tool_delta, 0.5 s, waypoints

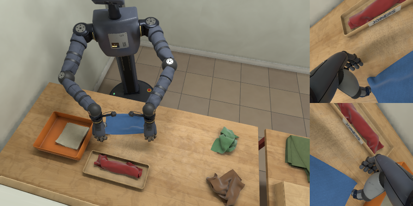R -328 1144 508, 0 94 34, 0 34 -94, 60, tips 15 9 124, 21 84 125, 4 84 125, -12 85 122, -28 86 109. L -58 1144 508, 0 94 34, 0 -34 94, 60, tips 15 -9 124, 21 -85 125, 4 -84 125, -12 -85 121, -27 -87 109. Base. Camera 1219, -1 85 53, 100 1 0

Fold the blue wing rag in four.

R500490501497497488487t500507500i500494500m500496500r500492500l500494500 L500512501503497511475t500486500i500512500m500512500r500512500l500512500 B500500500
